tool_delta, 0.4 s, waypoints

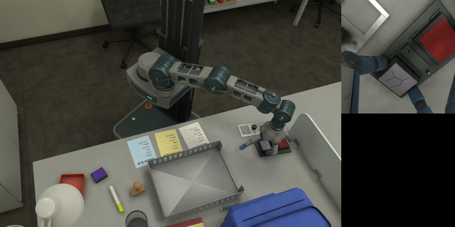R 484 1208 714, 0 100 0, 19 0 -98, 55, tips 0 -37 157, 119 0 142, 0 37 157, -118 0 143. Base. Camera 1240, 3 81 59, 100 -3 0

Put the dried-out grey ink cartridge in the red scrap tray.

R500500480500500500485t500502499i497500503m500496499r503500503 B500500500
